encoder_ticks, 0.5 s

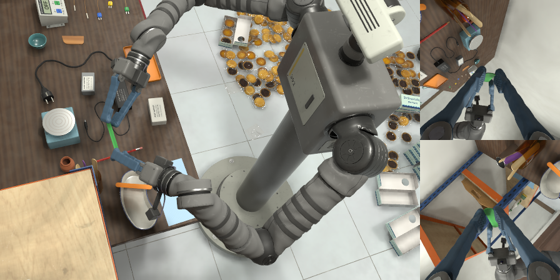R joints 64 38 -60 104 -121 46 111, 641 1 289, 50 77 -38, -61 1 -79, 17. L joints 37 24 -12 113 -150 93 81, 628 116 296, 61 -66 -45, 62 4 79, 17. Camera 648 573 1330, -23 -41 -89, -97 20 16
2774,2485,1368,3235,677,2569,3310,17,2474,2321,1907,3334,345,3106,2967,17

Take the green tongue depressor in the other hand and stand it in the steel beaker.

2773,2496,1371,3246,681,2572,3310,50,2474,2321,1908,3335,345,3106,2967,12
